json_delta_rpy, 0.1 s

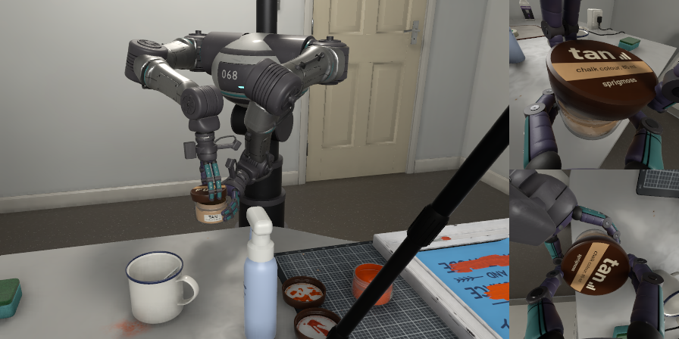R 337 77 864, 5 10 -99, 61 78 11, 65, tips 0 -37 97, 8 38 98, -8 40 98. L 338 81 819, 94 -5 -33, -5 -100 -1, 58, tips 0 34 97, 8 -36 98, -8 -36 98. Camera 997 579 1219, -80 -48 -36, -52 86 0

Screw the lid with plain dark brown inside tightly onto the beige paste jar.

{"right": {"position": {"x": 0.6, "y": 0.9, "z": -0.7}, "rotation": {"roll": -0.3, "pitch": -0.1, "yaw": 0.0}, "grip": 0.61}, "left": {"grip": 0.53}}
